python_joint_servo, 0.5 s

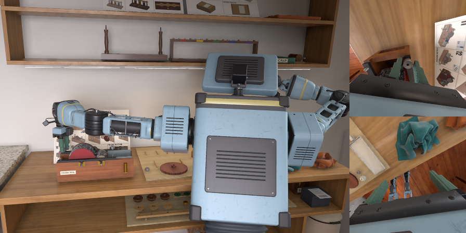R joints 138 49 -85 119 -64 102 -106, 381 -204 280, 0 0 -100, 0 -100 0, 110. L joints 87 97 -63 49 92 -92 -143, 239 831 127, -1 1 -100, 99 -12 -1, 30. Torso joints 433. Base. Camera -1116 146 654, 97 9 -24, 10 -99 2
right.servo_j([2.413, 0.854, -1.476, 2.085, -1.111, 1.784, -1.847])
right.gripper.move(0.110)
left.servo_j([1.512, 1.687, -1.108, 0.858, 1.607, -1.601, -2.505])
left.gripper.move(0.030)
torso.move(0.433)
base.move(0.000, 0.000, 0.000)

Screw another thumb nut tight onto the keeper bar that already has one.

right.servo_j([2.420, 0.853, -1.473, 2.083, -1.107, 1.788, -1.846])
left.servo_j([1.549, 1.684, -1.123, 0.853, 1.595, -1.610, -1.443])
torso.move(0.431)
